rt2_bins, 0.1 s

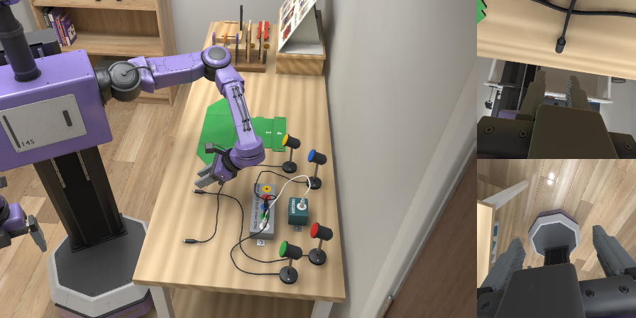R 521 -107 248, 0 0 -100, 0 -100 0, 94. L 327 379 70, -40 -60 -69, 83 -56 0, 30. Base. Camera 1169 121 1013, -65 30 -70, 42 91 0

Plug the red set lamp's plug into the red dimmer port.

0 128 128 128 128 128 128 0 128 128 128 129 129 128 172 128 128 128
